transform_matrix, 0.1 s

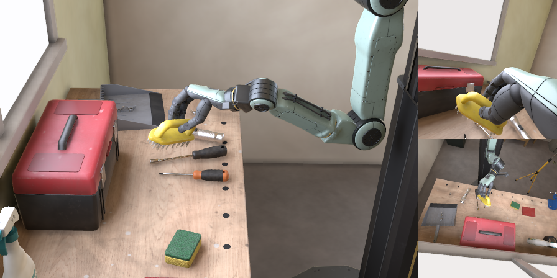R 578 -17 174, 61 0 -79, 55 -72 42, 21, tips 20 35 149, 27 76 151, 5 74 150, -17 72 145. Camera 578 1394 1016, -5 -84 -54, -100 5 1
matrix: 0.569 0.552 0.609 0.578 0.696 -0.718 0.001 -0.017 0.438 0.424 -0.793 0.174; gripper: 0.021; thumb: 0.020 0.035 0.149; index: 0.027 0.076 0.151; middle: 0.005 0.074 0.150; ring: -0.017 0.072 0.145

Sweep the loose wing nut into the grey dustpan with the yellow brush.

matrix: 0.559 0.566 0.606 0.558 0.735 -0.677 -0.045 -0.065 0.385 0.470 -0.794 0.171; gripper: 0.006; thumb: 0.021 0.054 0.143; index: 0.027 0.064 0.147; middle: 0.006 0.072 0.149; ring: -0.016 0.069 0.144
